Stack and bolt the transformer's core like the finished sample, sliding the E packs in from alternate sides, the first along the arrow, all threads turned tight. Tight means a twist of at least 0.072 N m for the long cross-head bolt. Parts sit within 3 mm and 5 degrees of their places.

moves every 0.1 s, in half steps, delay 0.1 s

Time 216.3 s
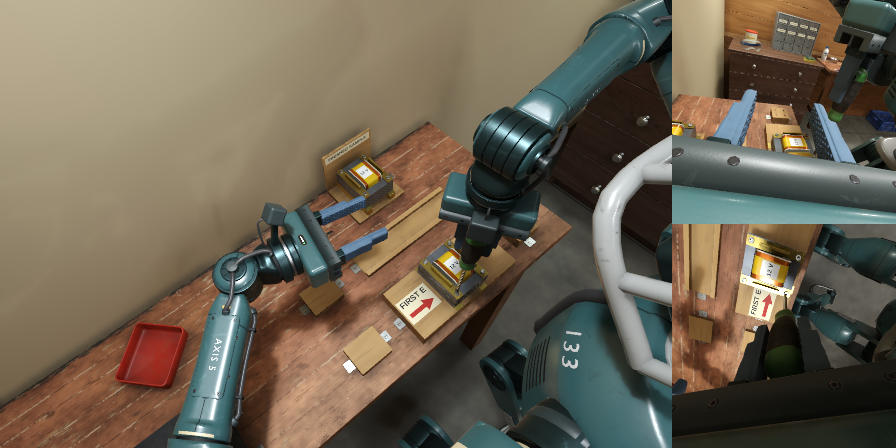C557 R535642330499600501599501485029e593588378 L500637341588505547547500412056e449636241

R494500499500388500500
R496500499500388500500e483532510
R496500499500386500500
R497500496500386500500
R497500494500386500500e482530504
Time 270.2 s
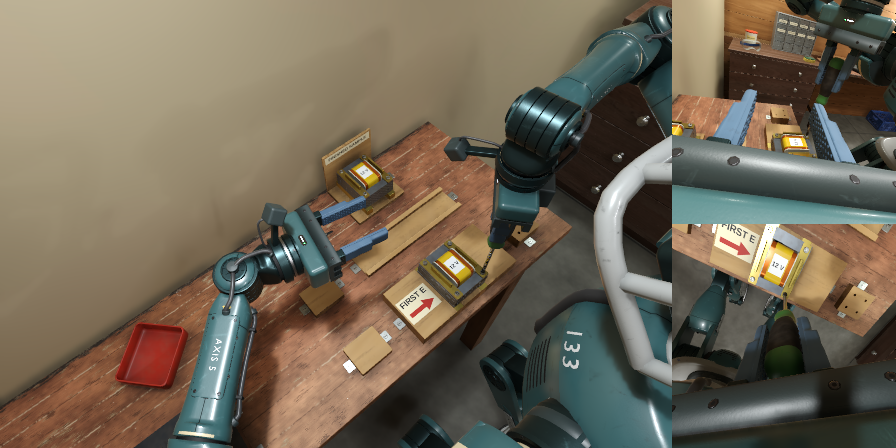C557 R546643338500600501544499590029e603602386 L500637341588505547547500412056e449636241

R504506503500616500500
R504506501500616500500e519472493
R504506501500616502500
R506506499500616502500
R504508499500616500500e517470490
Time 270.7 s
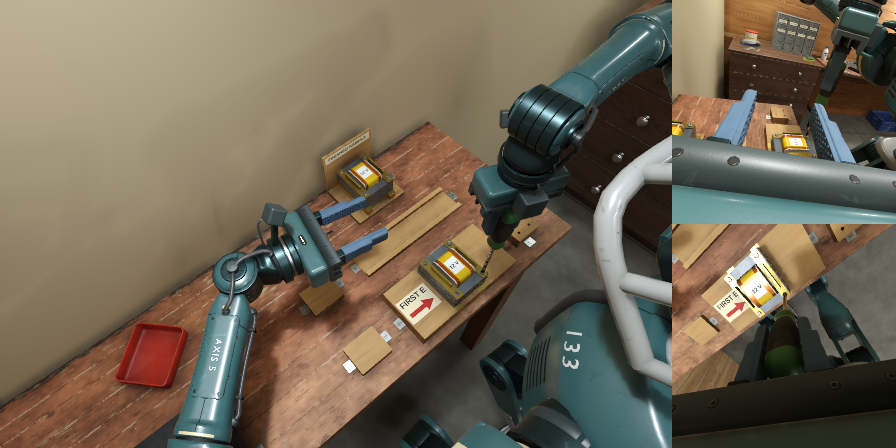C557 R548643339500600502600500504029e607594384 L500637341588505547547500412056e449636241

R504508497500616500500e517466488
R504508497500616502500e514468486
R503508496500616502500e514470484
R501508496500616500500e512468482
R501508496500616500500e509466481
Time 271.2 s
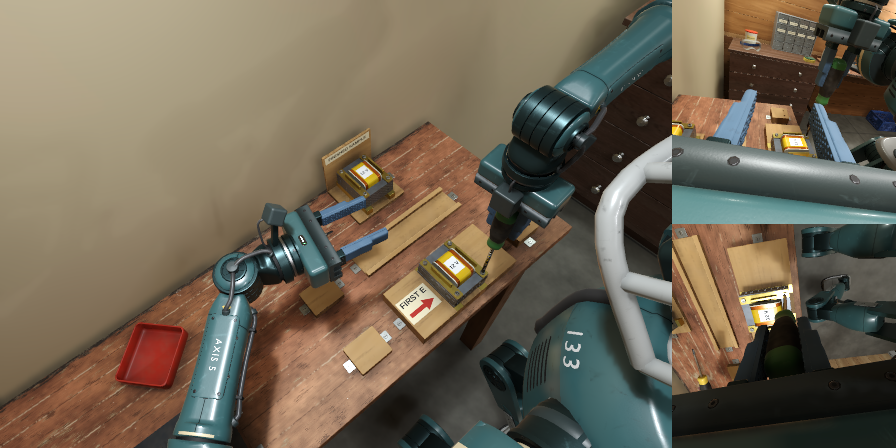C557 R549643339501600502550501413029e611585379 L500637341588505547547500412056e449636241

R499508496500618500500e509466479
R499508494502618500500
R497508494502616500500
R497508496502616500500
R497508496500616500500e506462469
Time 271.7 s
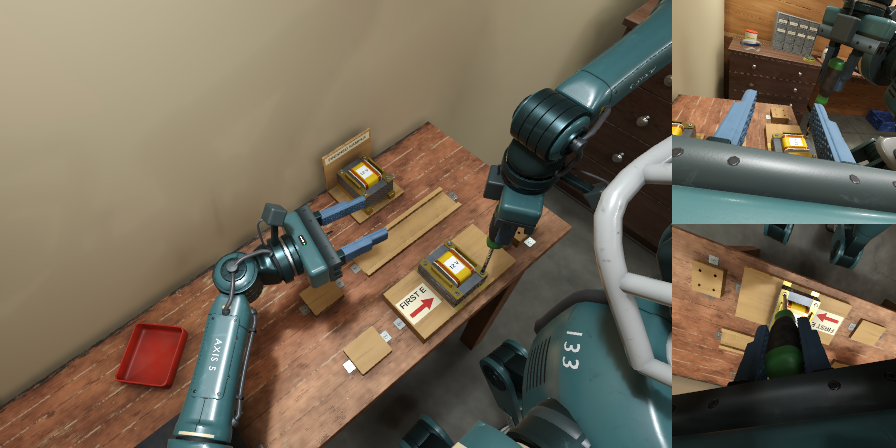C557 R549643337501600501447502415029e612575373 L500637341588505547547500412056e449636241

R498508498500608500500e505460465
R498500498502568500500e503474475
R500492500500518500500
R502492502500458500500
R503496504500410500500
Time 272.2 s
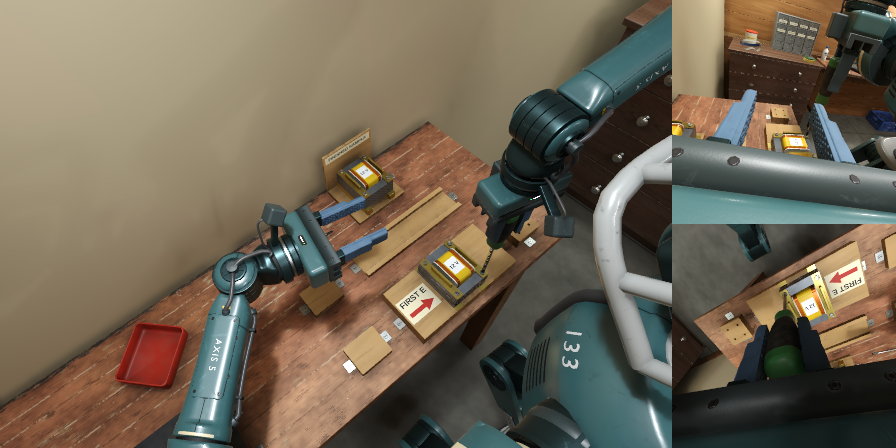C557 R548642337501600500410501456029e613571369 L500637341588505547547500412056e449636241

R503498504500392500500e496534531
R503498504498388500500
R503500506498386500500
R501500506500386500500e493534525
R499500506500386500500
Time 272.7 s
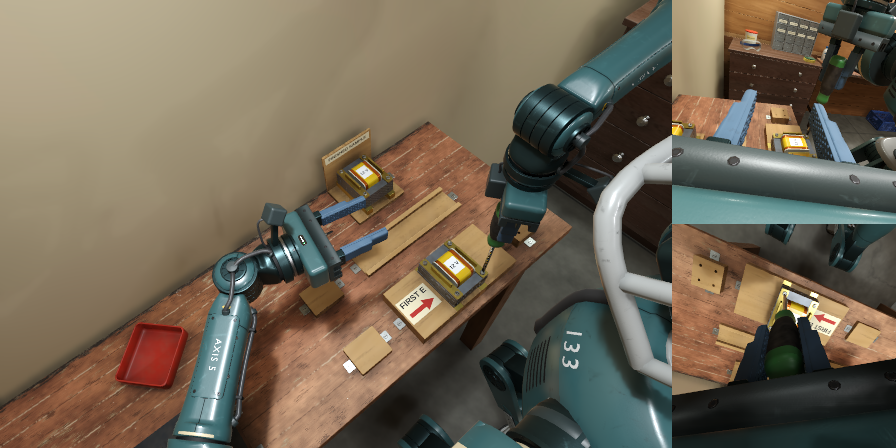C557 R549642338501600501493501400029e612582377 L500637341588505547547500412056e449636241

R499500504498388500500e493532521
R497500504498388500500
R497500504500386502500
R496500503500386500500e490532515
R496500503500386500500
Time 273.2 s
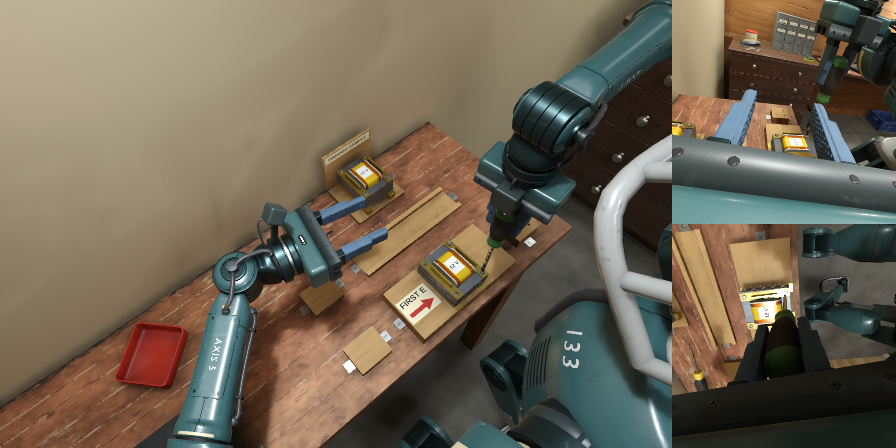C557 R548642339500600502584501446029e609591383 L500637341588505547547500412056e449636241

R494500501500386500500
R494500499500386500500e483528510
R496500497500386500500
R496500497500388500500e485528510
R496500497500386500500
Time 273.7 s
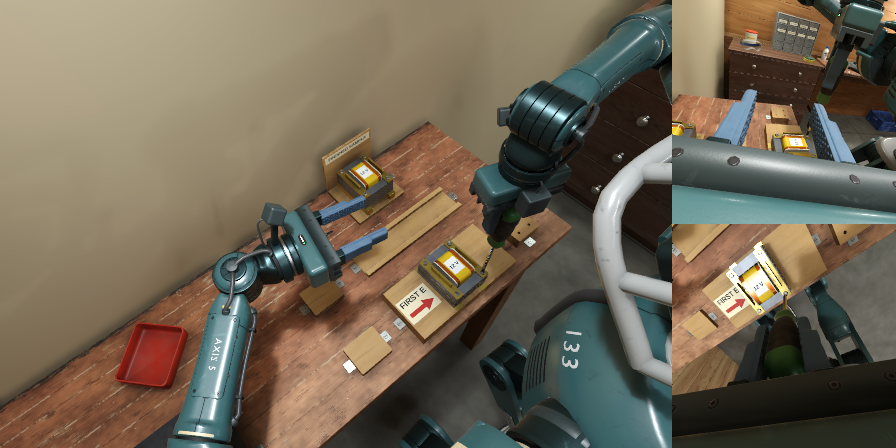C557 R547642339499600501587500549029e604599386 L500637341588505547547500412056e449636241

R497500496500386500500e483528506
R497500496500386500500e486522504
R499500494500386500500e492504499
R499500494500386500500e492506501
R501500494500394500500
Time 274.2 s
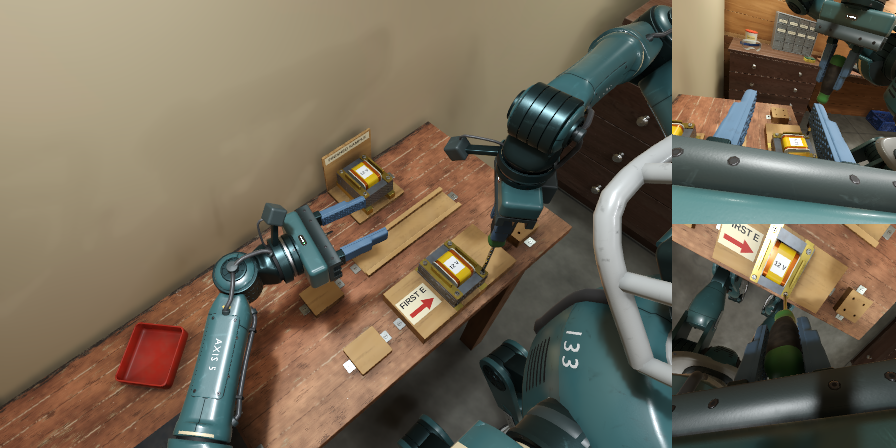C557 R546642338499600500497500600029e601604387 L500637341588505547547500412056e449636241

R501508496500436500500
R500514500500478500500
R500510500
hold
R500506500
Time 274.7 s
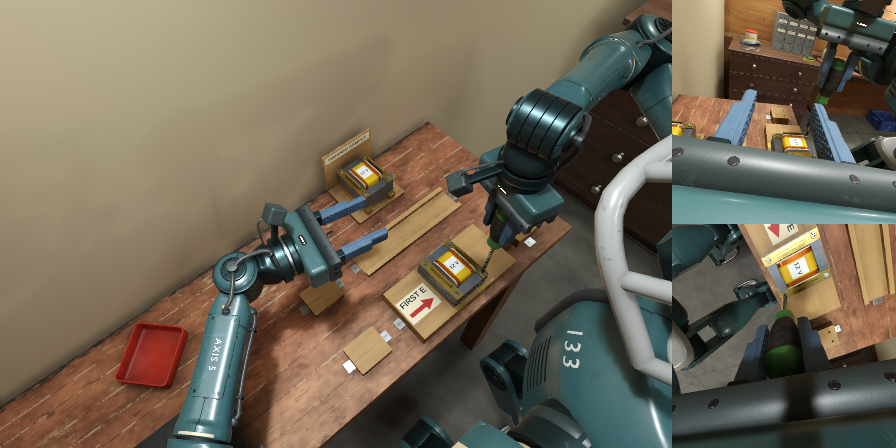C557 R546643337500600501458499591029e599607387 L500637341588505547547500412056e449635241

hold
R500506500498508500500
R498506502500548500500e510486499
R499506504500592500500
R499506506498612500500
R501506506498616500500e520474495
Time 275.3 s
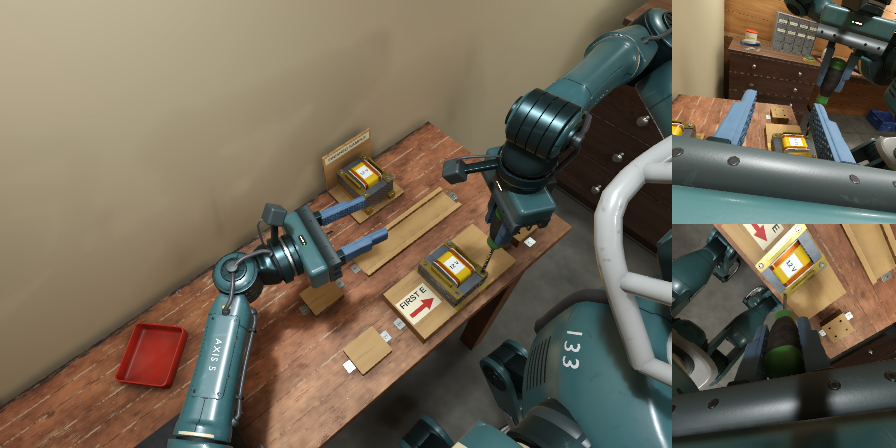C557 R546643338499600501502499600029e602603387 L500637341588505547547500412056e449636241

R503506504500616500500
R503506504500616500500
R503506504498616500500e519472491
R504506501498616500500
R506506499500616502500
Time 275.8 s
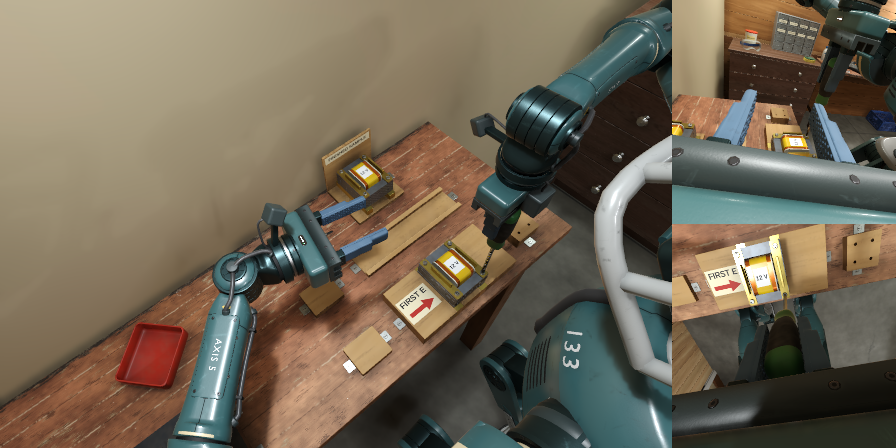C557 R547643339500600501589499545029e606595384 L500637341588505547547500412056e449636241

R504506499500616502500e519470489
R504506499498618500500
R504506497498616500500
R503508496500616502500e514466484
R503508496500616502500e515462480
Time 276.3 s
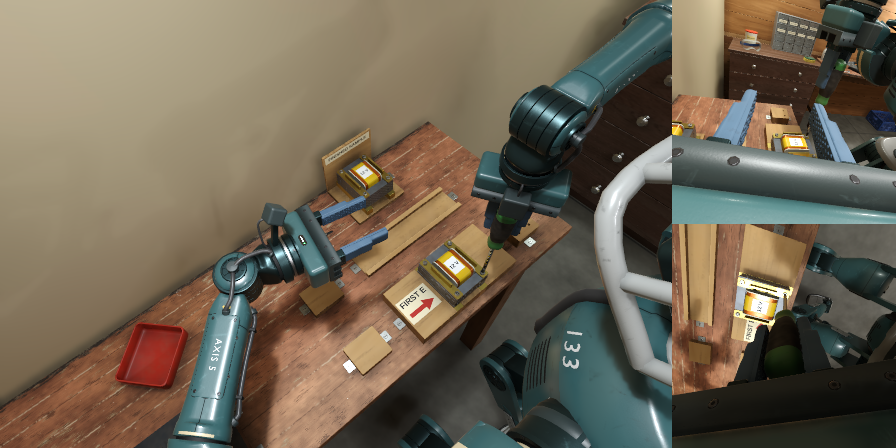C557 R549643339501600502582500442029e610586380 L500637341588505547547500412056e449636241

R501508496500616502500e511466480
R501508496500616500500e509468479
R499508496500616500500e509466477
R499508494500618500500e506466473
R497508494502616500500e504464471
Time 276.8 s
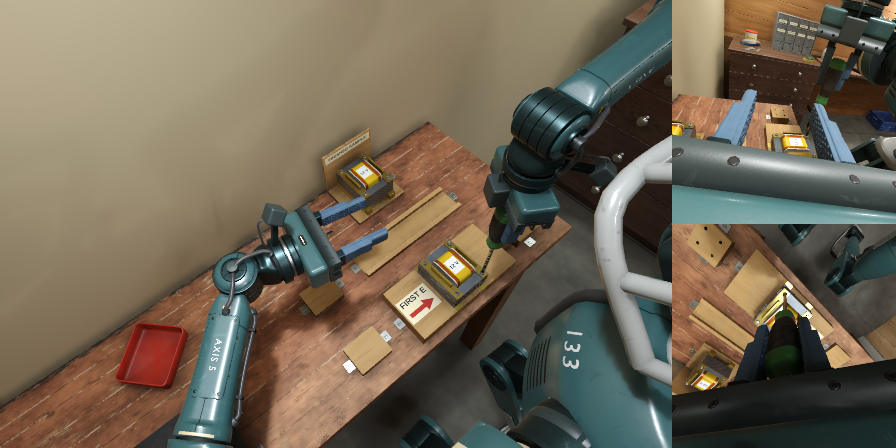C557 R549643338501600501487501401029e612577374 L500637341588505547547500412056e449636241

R497508494502616500500e504464469
R496508497500616500500e504462467
R496508499500608500500
R498500498500568500500
R500494500500518500500
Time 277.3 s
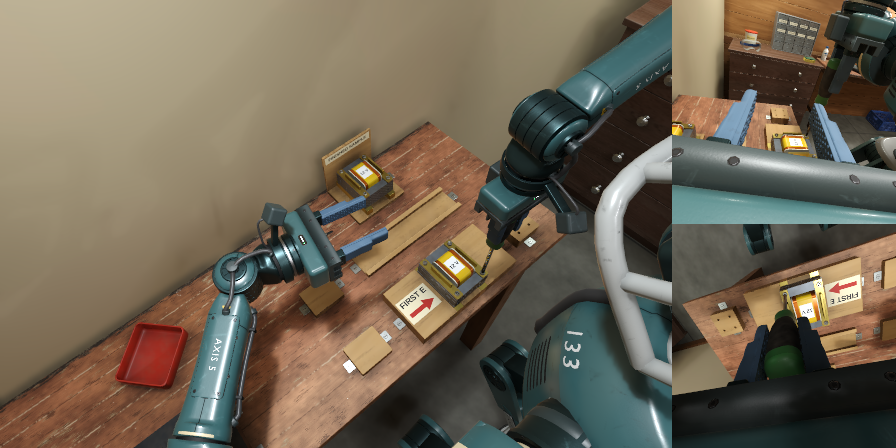C557 R548643337501600500409501458029e613568366 L500637341588505547547500412056e449636241

R502492502500458500500
R503494504500412500500
R503498504498392500500e499536534
R503498504498388500500
R503498506500386500500
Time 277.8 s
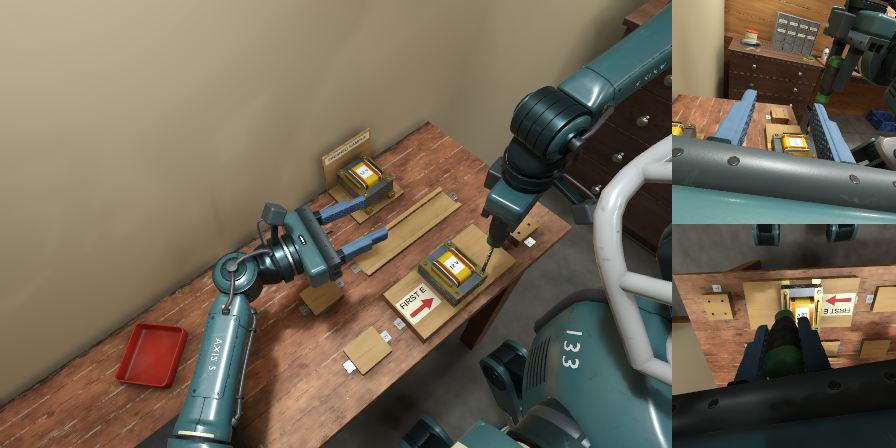C557 R549642337501600501451501413029e613575373 L500637341588505547547500412056e449636241

R501500506500386500500e496534529
R499502506498386500500
R499500504498386500500
R497500504498388500500e493532521
R497500504500388502500
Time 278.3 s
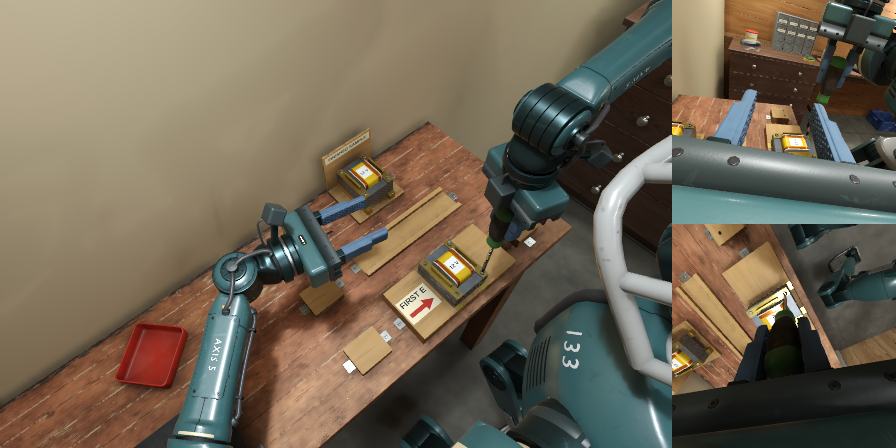C557 R549642339501600501554501416029e611585380 L500637341588505547547500412056e449636241

R496500503500386502500
R496500503500386500500e486534516
R494500501500386500500
R494500499500386500500e483528510
R494500499500388500500
